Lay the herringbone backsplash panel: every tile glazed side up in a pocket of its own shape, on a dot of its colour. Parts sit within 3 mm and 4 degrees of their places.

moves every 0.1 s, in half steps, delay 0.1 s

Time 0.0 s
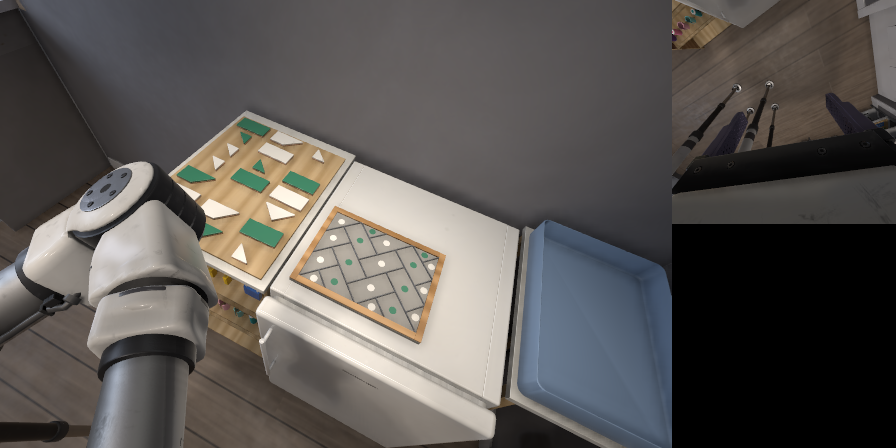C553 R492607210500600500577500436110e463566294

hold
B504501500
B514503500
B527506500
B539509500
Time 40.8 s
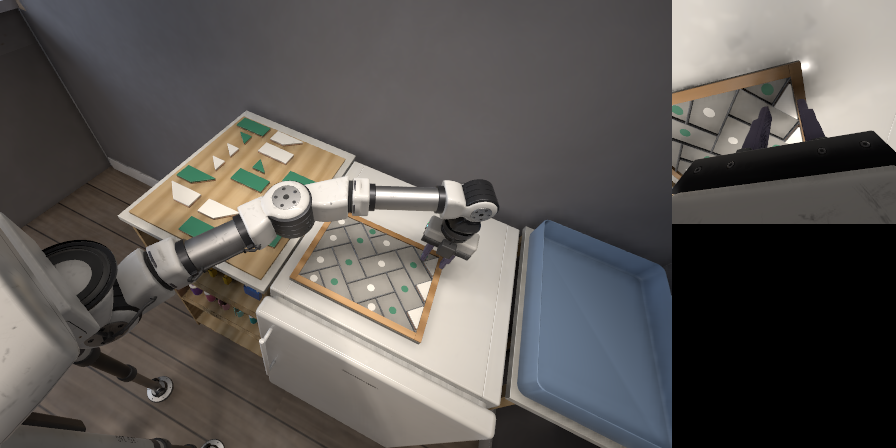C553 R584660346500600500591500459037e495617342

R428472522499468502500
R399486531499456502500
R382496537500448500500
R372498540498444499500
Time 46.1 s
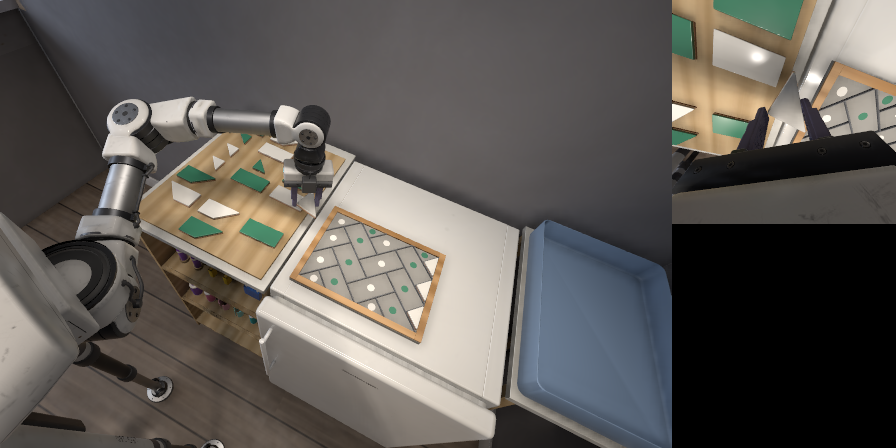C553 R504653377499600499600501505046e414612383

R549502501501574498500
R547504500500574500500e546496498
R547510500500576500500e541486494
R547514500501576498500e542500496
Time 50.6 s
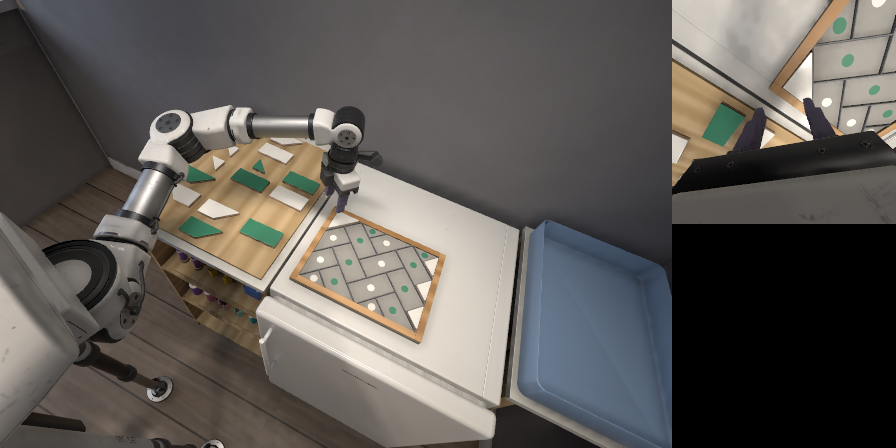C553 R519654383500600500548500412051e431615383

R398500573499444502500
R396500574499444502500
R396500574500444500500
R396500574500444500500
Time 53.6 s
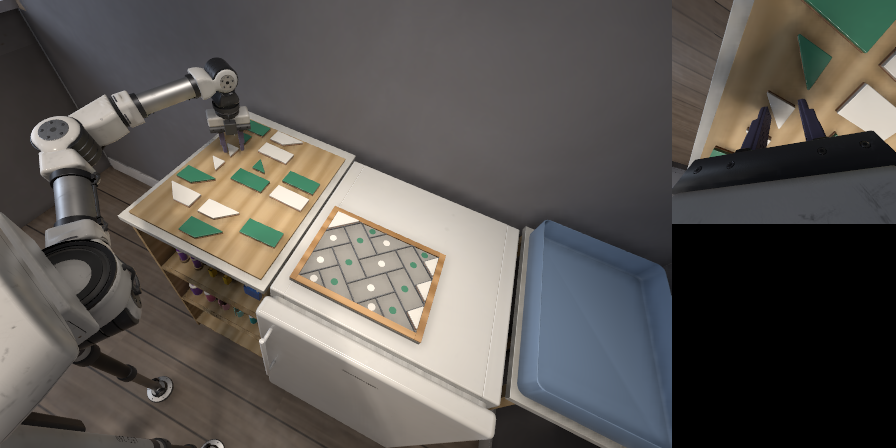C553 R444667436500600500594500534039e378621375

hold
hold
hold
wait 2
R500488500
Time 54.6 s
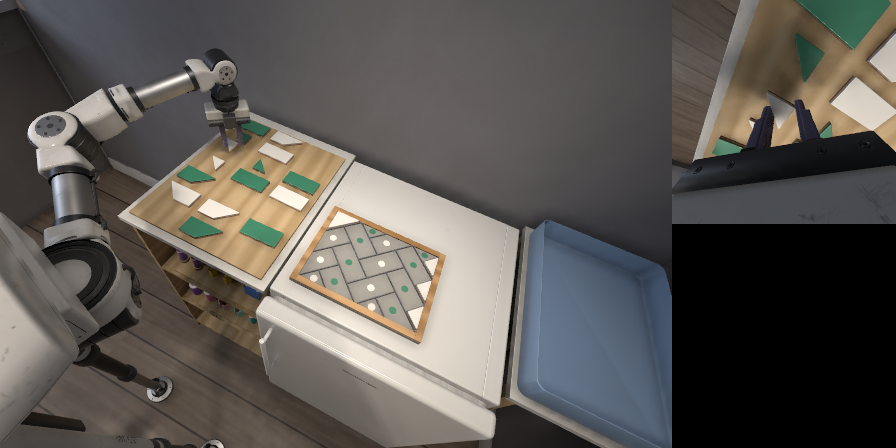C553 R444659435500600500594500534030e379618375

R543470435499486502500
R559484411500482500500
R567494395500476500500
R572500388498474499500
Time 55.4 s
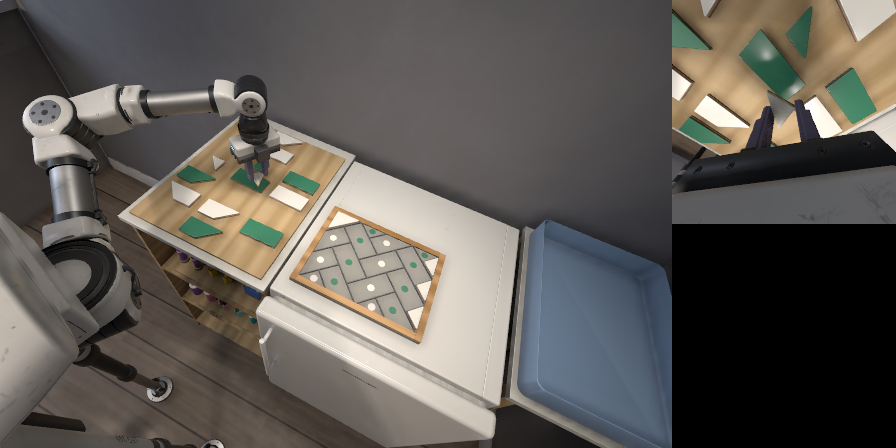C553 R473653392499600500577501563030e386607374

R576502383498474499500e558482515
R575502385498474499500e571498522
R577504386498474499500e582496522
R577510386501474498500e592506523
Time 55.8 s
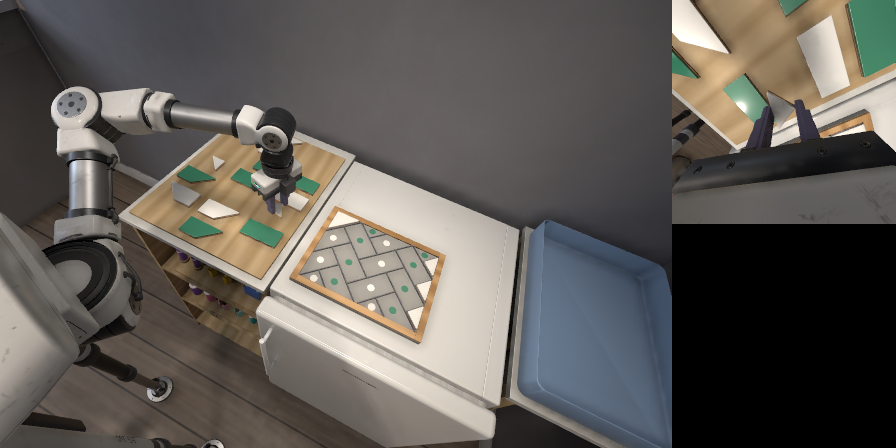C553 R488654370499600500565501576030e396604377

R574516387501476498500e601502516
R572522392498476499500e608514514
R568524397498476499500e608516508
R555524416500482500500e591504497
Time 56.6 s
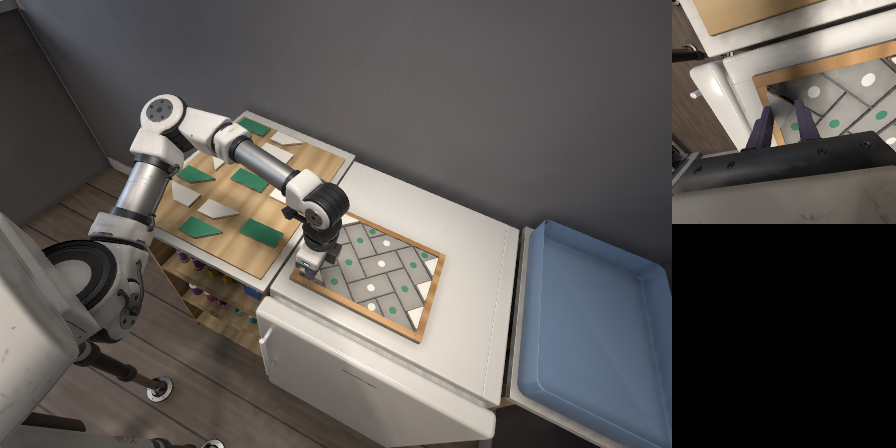C553 R512661334499600500542500591030e433605380

hold
R500500500
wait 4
R500506500
R500514500
R500516500
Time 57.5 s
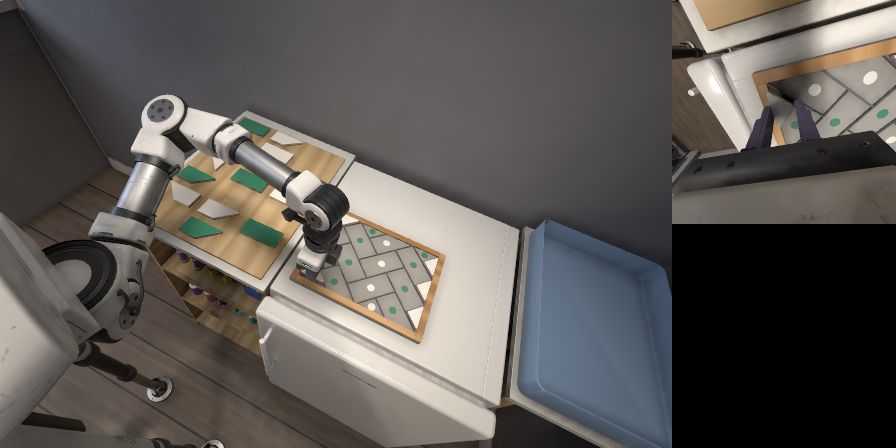C553 R512662333500600500542500591030e434605380

R500514500
R500510500
R500508500
R500506500
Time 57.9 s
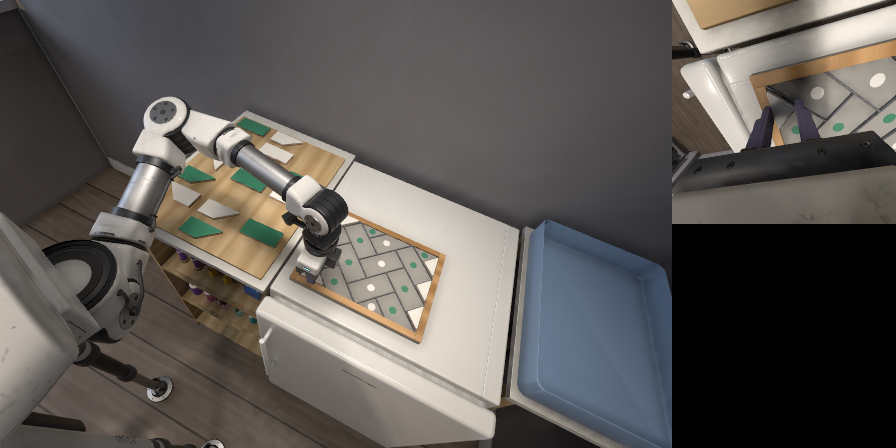C553 R512665333500600500542500591030e434606380

R502504501
hold
hold
R500502500501500498510
R500502500501500498507
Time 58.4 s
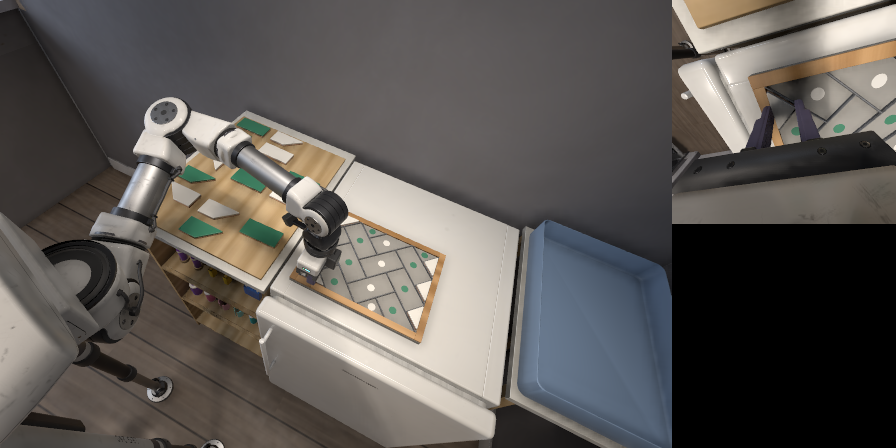C553 R512666333500600500542500591030e434606380

R500502500500500500500
hold
hold
hold
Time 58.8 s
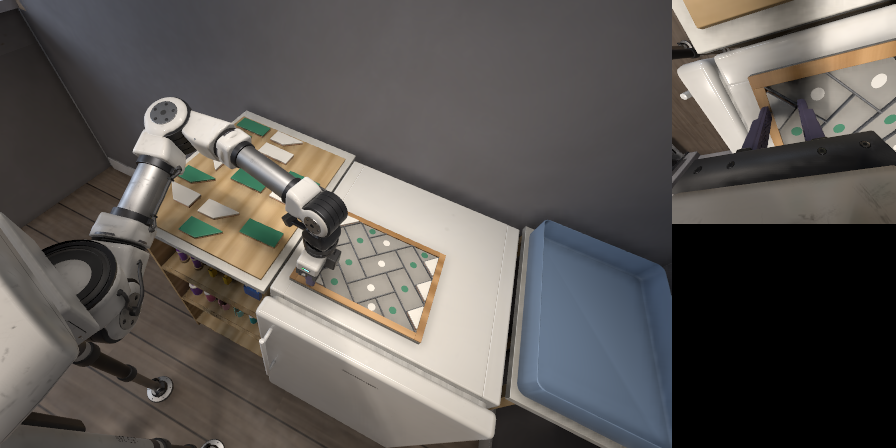C553 R512666333500600500542500591037e434606380

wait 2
R500488500
R500474500
R495458502
R485450507502500501521e485496501
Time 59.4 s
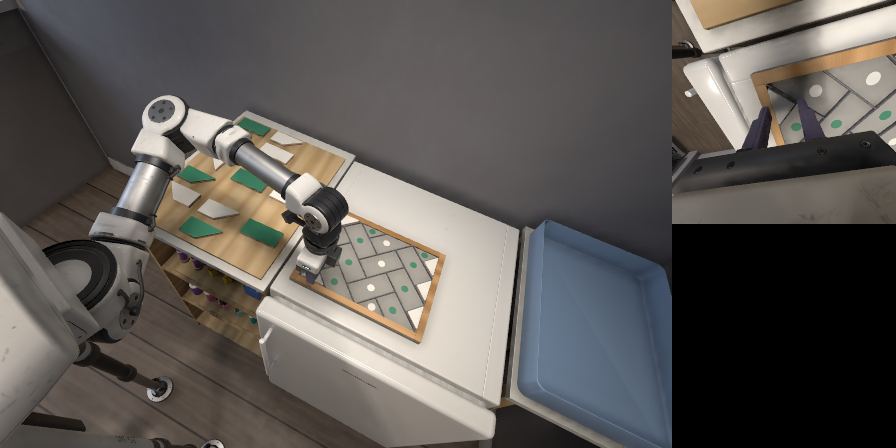C553 R512662333501600500542500591037e434605380

R463458514e463506508
R438472522
R414484530
R399494537
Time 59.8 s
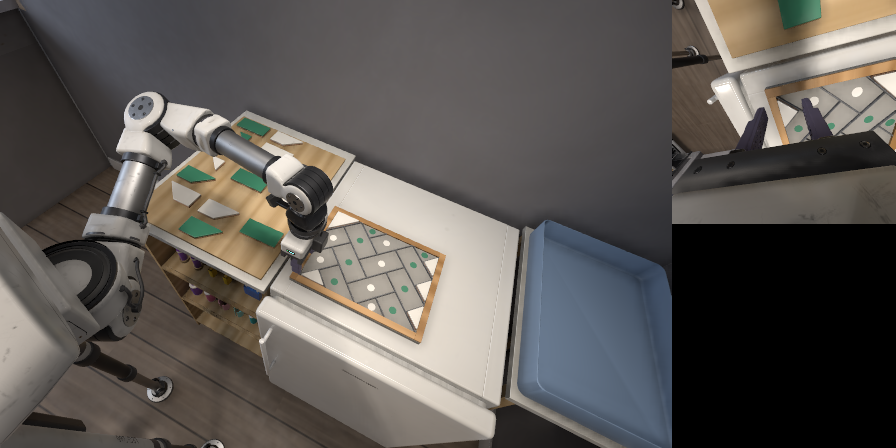C553 R499653338501600501542499591058e420605381

R392500539
R392502539
R391502541499500502500
R389504540e365516456
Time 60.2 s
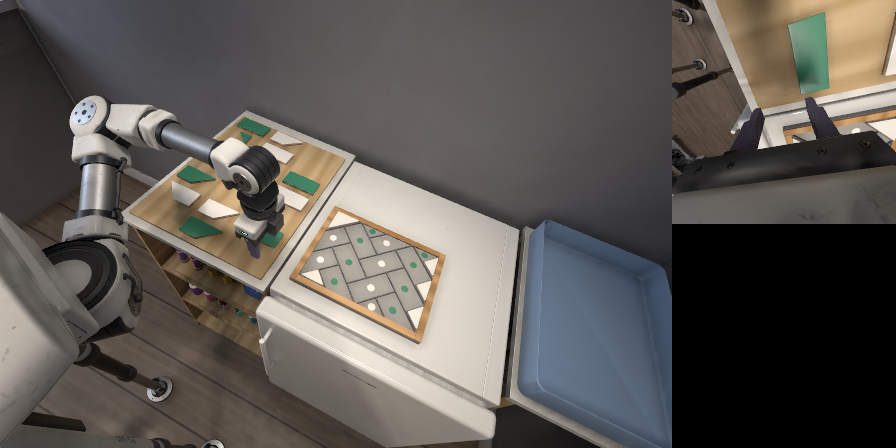C553 R478653345501600501542499591058e399610380

R390510538e364512441
R390514538e367508423
R394520538e376516415
R401522536499500502500e393508409
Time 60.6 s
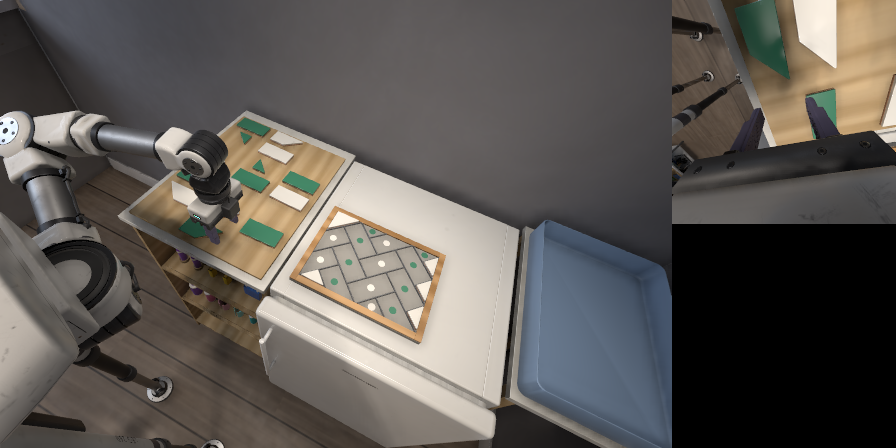C553 R451656355501600500542499591058e363615363

R421520528e422510424
R441516521e447520446
R465512513e470508465
R482506508e486488475
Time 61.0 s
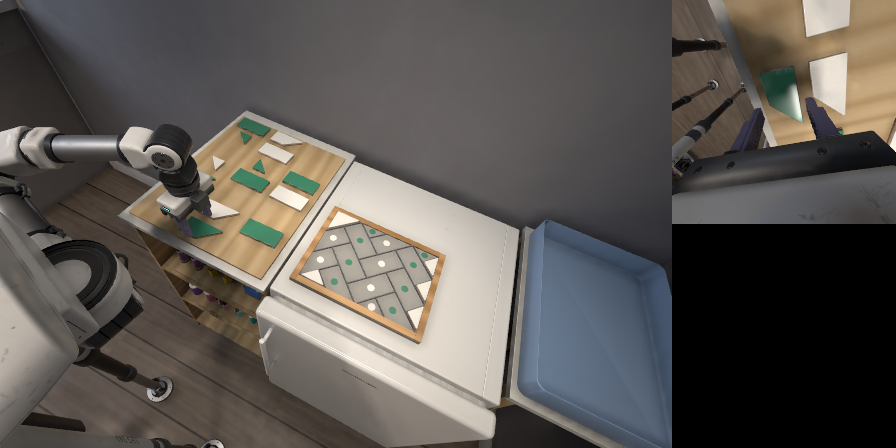C553 R438660360500600500542500591058e351618351

hold
hold
R500500500
hold
hold
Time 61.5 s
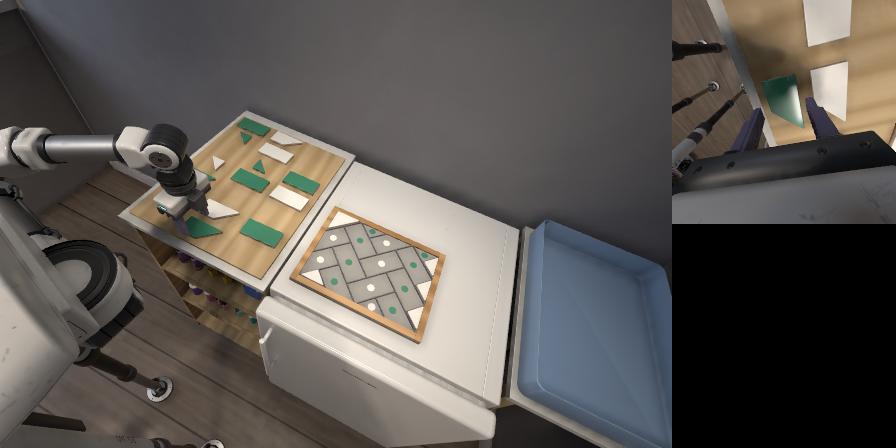C553 R437660360500600500542500591058e349617348

R500510500
R500520500
R500524500
R500522500
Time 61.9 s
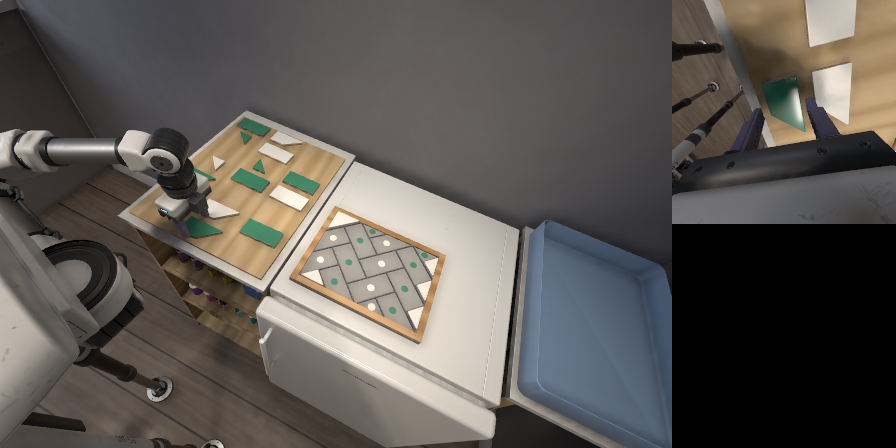C553 R437663360500600500542500591058e348618348

R500516500
R500510500
hold
hold
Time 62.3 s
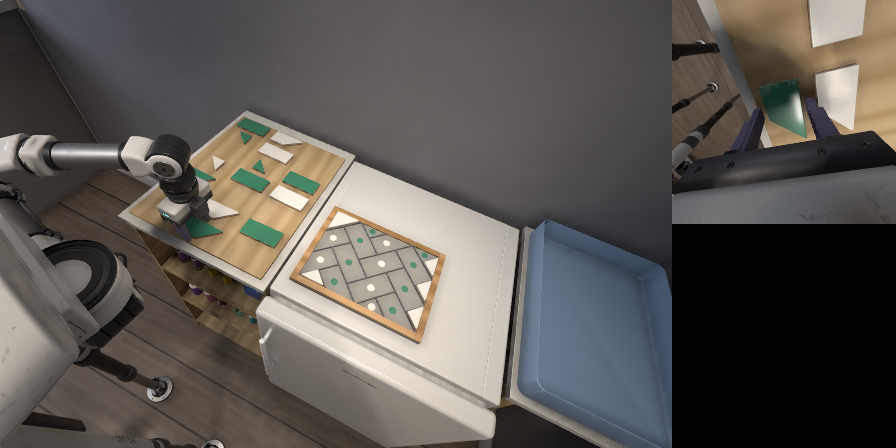C553 R437666360500600500542500591058e348620348

R500500500500500500479
hold
hold
hold
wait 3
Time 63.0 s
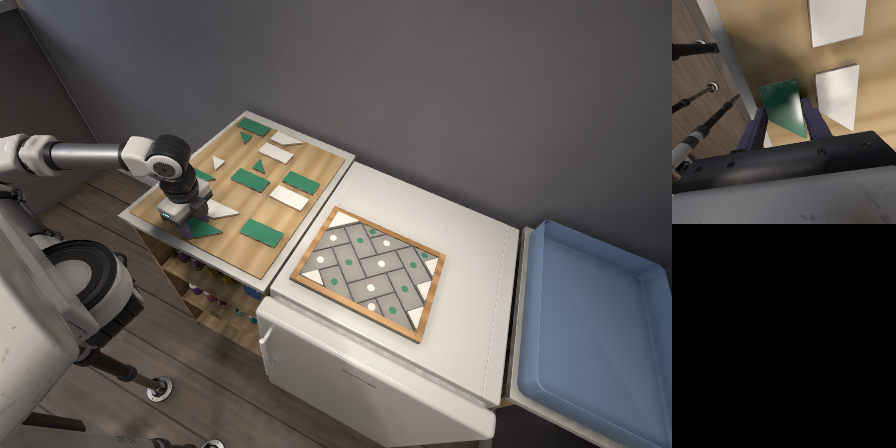C553 R437666360500600500542500591047e348620348

hold
R500488500
R502472501
R507456498500502500500
R517448494500504500500
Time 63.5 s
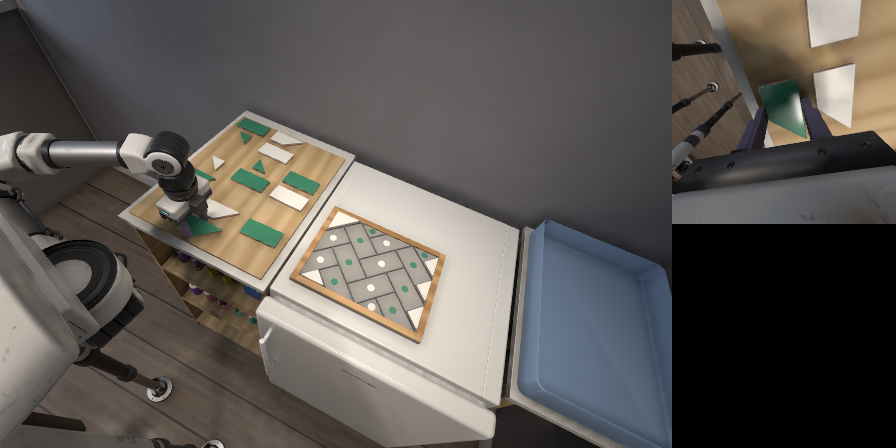C553 R437663360500600500542500591047e348618348

R540456485500508500500
R567470476500512500500
R592486466500516500500
R607496459500520500500
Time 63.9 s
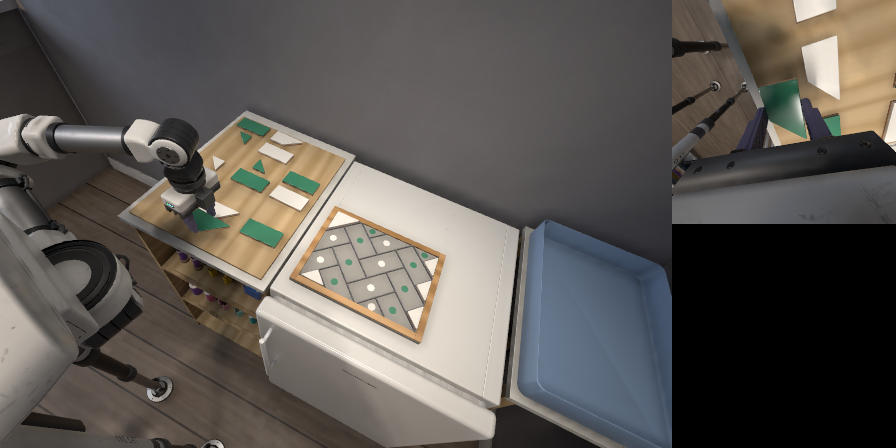C553 R446654357500600500547500588047e357611355

R617498456498522499500
R619500457498522499500e640486576
R619500455501522498500e646498567
R619500455501524498500e653508555
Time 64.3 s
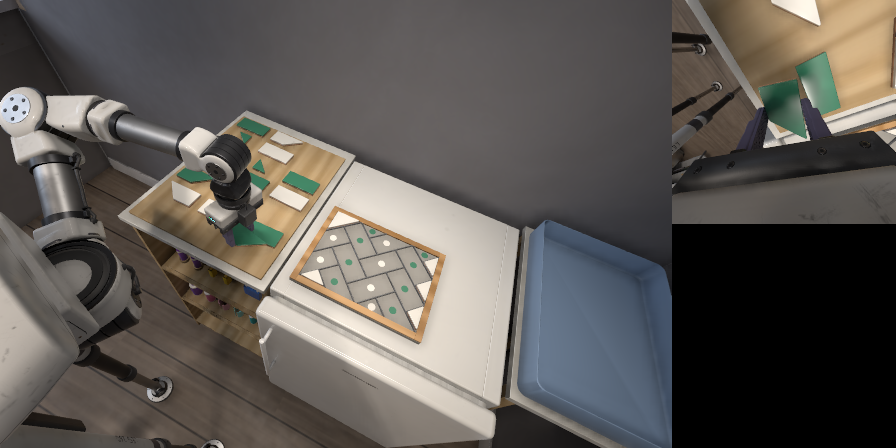C553 R470653348499600500560501580047e384602372

R619500455499524497500e654514540
R621502455499522497500e648508521
R620502457501522498500
R619500457501522498500
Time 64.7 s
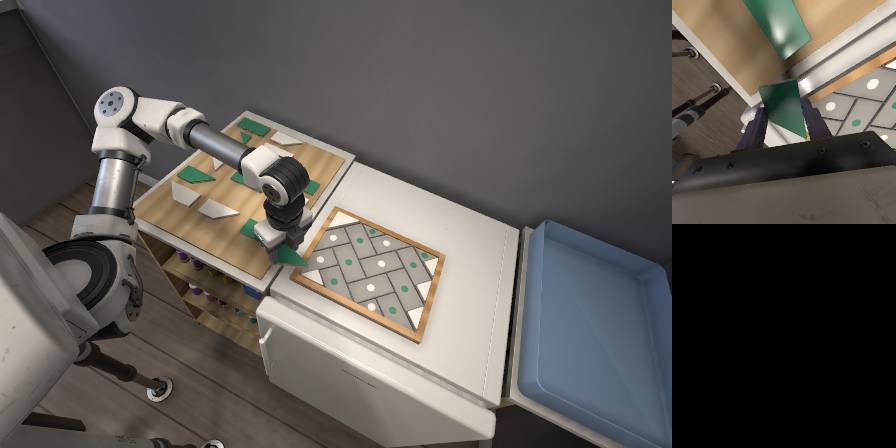C553 R496653338499600500573501568047e417603380

R621500455501522498500
R621504455499522497500
R620510457499522497500
R620518457501522498500
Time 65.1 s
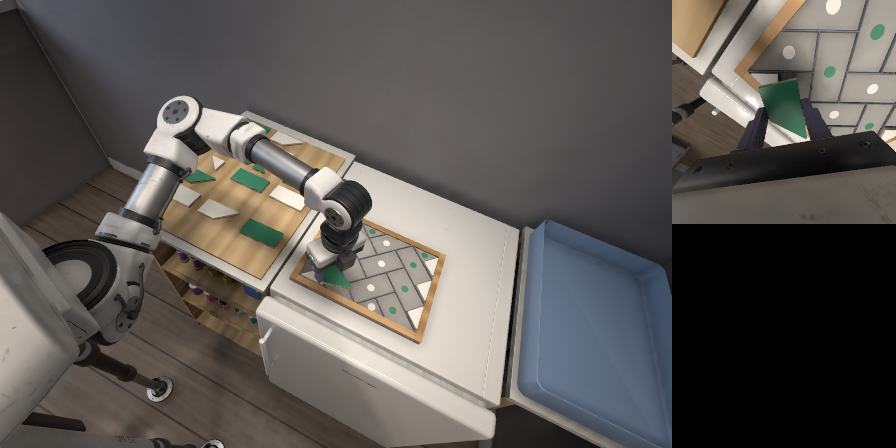C553 R526654326499600500585501553047e453603373

R618522458501522498500
R608526461501520498500
R588524471501516498500
R566520478501512498500
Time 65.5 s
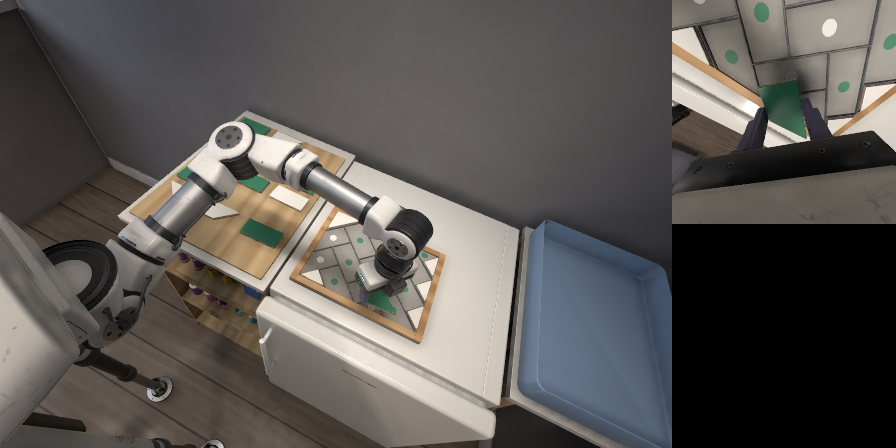C553 R547658318499600500591501541047e470607365

R541512487501508498500
R520508497
R508504501498502499500
hold
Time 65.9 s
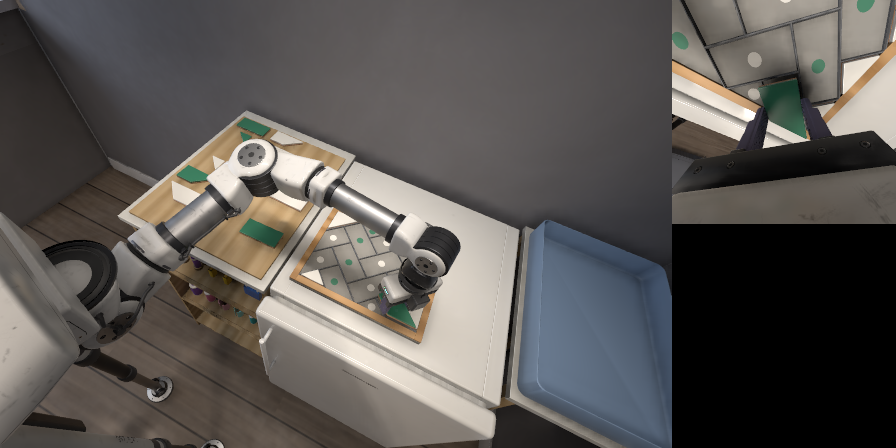C553 R557661315500600500594500535047e479609359

R500500500500500500500
hold
hold
hold
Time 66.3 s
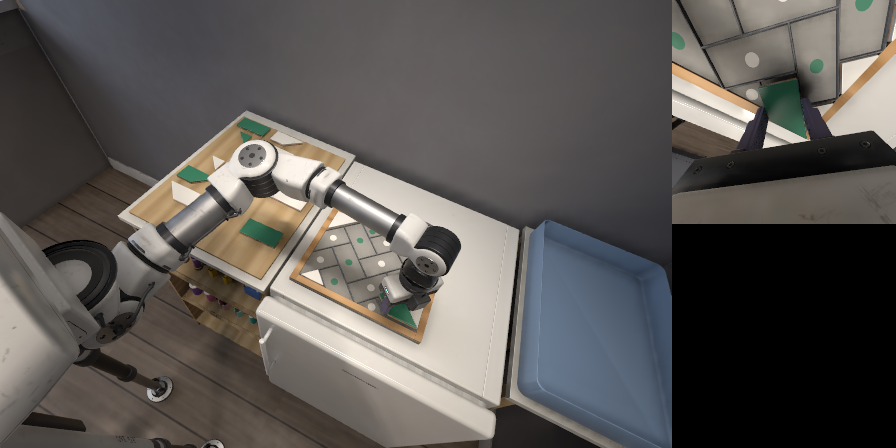C553 R558661315500600500594500535047e479610359

hold
R500506500
R499514502
R499516502
R500514500
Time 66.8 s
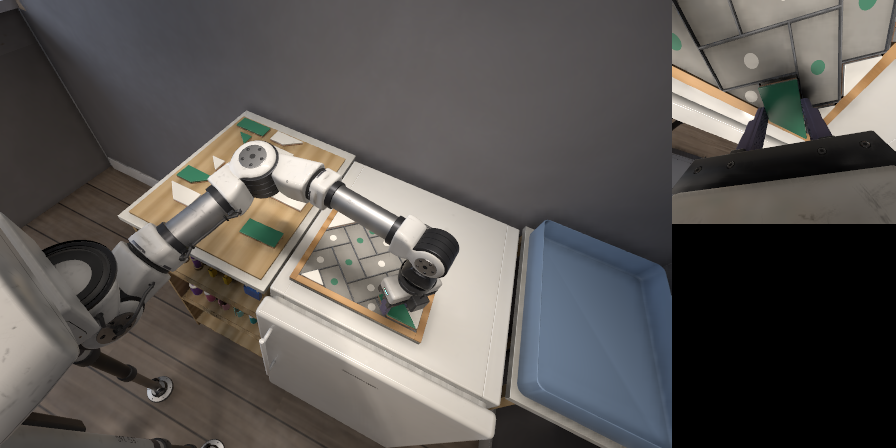C553 R558663315500600500594500535047e479611359

R500510500
R500508500
R500506500
R500506500
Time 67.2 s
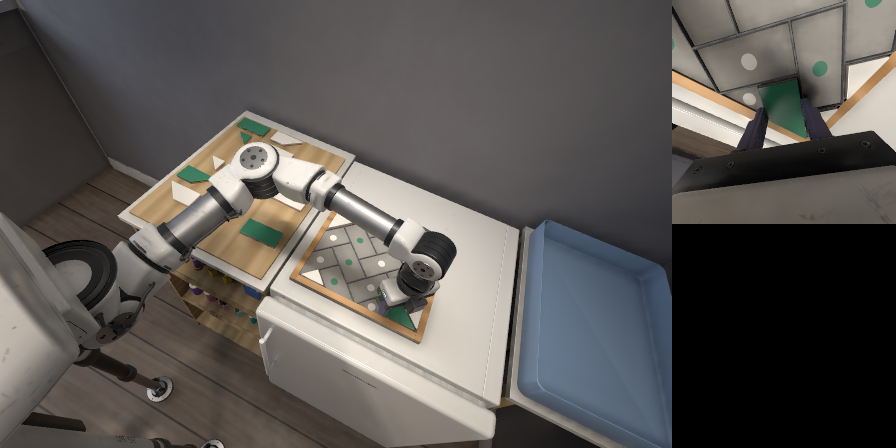C553 R558665315500600500594500535047e479611360

hold
hold
R500500500500500500510
R500500500500500500508
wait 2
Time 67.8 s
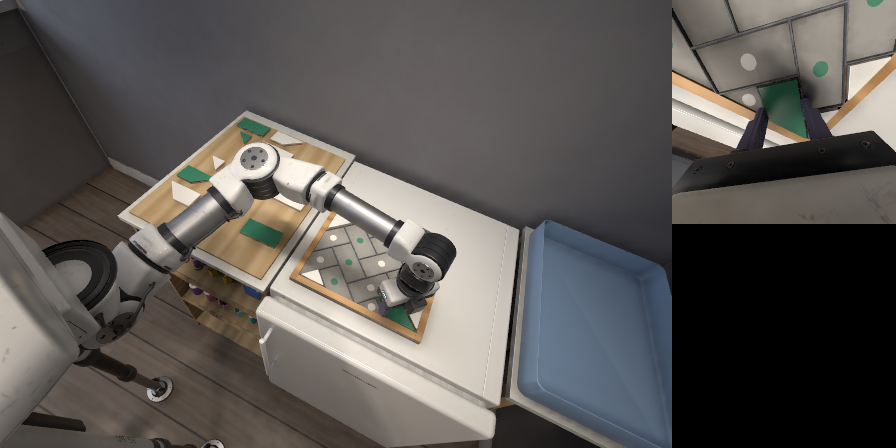C553 R558666315500600500594500535047e479612360

hold
hold
R500488500
R499474502
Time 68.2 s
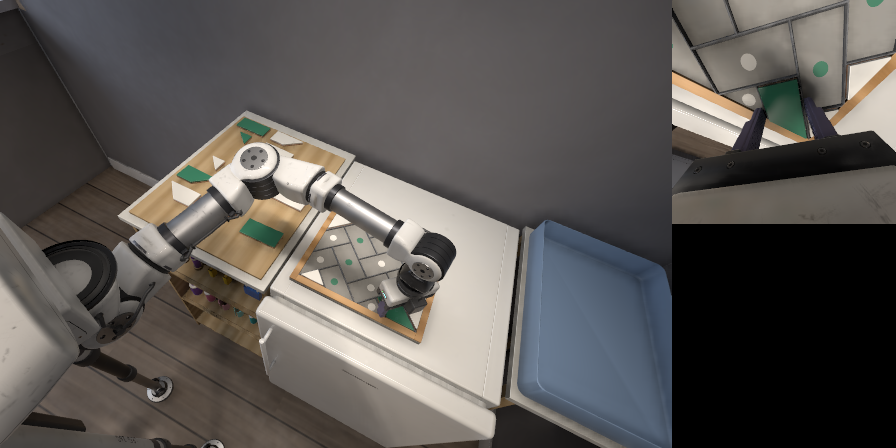C553 R558665315500600500594500535055e479611360

R496458505500498500500
R487450512500496500503
R467458531500492500500
R447472551500488500500
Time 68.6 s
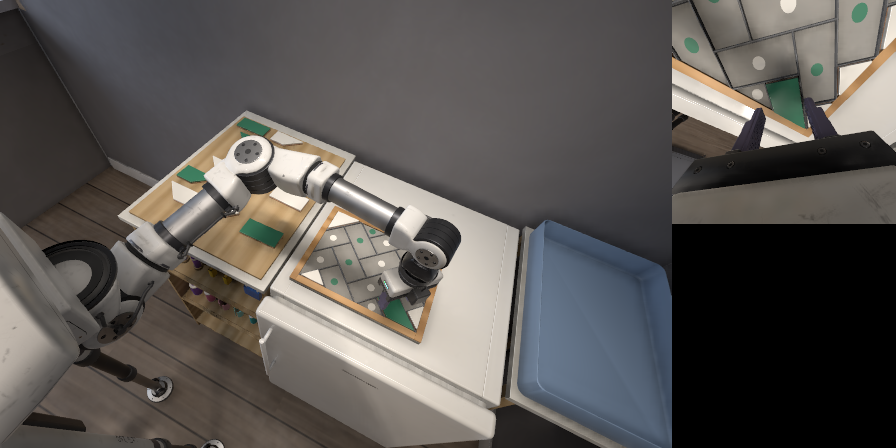C553 R554655318500600500593500538055e475607361

R429486570500484500500
R416496582500480500500
R410500586499478502500
R408500587499478502500
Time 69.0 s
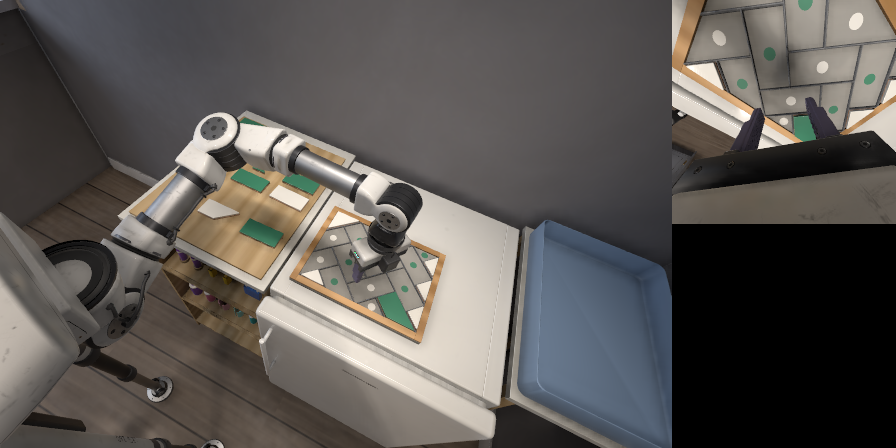C553 R539654333501600500587499549058e461605370

R407500589499478502500
R407500589499478502500
R407500589502478501500
R408500587502478501500
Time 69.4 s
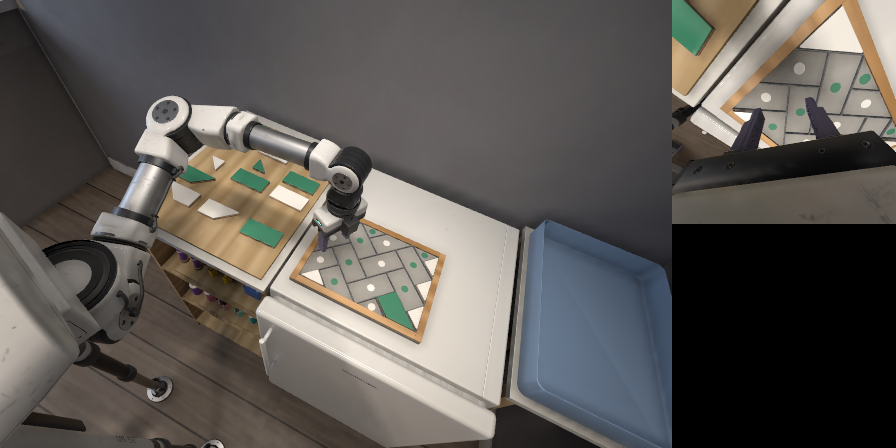C553 R519653352500600500578500563058e436605379

R408500587499478502500
R409500590499478502500
R409502590499478502500
R410504588500478500500
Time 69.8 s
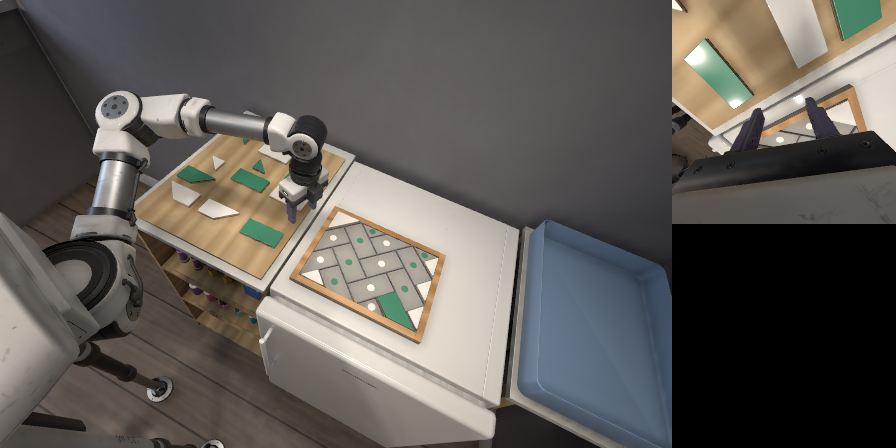C553 R499653372500600500566500575058e412606381

R410508588500478500500
R410514588502478501500
R413520585501478503500
R417522580499480502500
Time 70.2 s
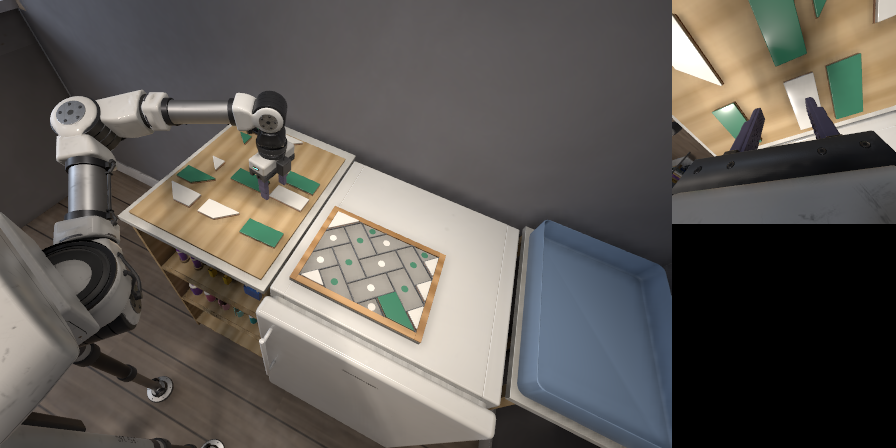C553 R479656391500600500553500585058e392610378

R433520565500484500500
R450518548502488501500
R470512529502492501500
R486504516
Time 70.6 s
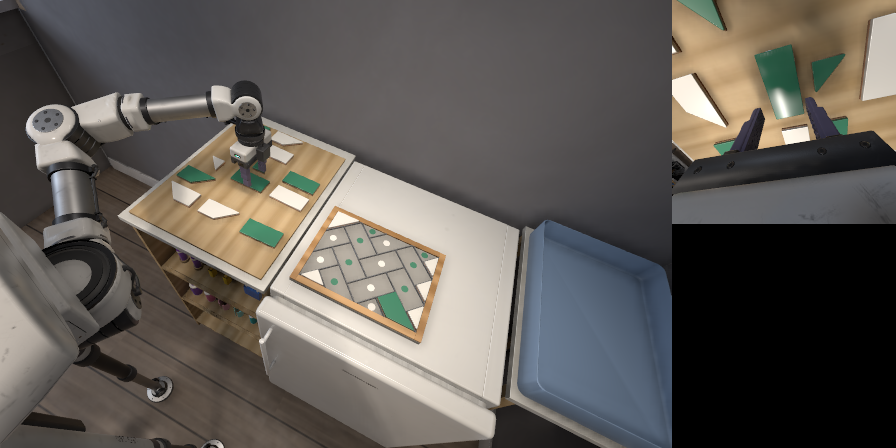C553 R465660404500600500543500590058e381614374

hold
R500500500
hold
R500500500
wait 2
R500510500
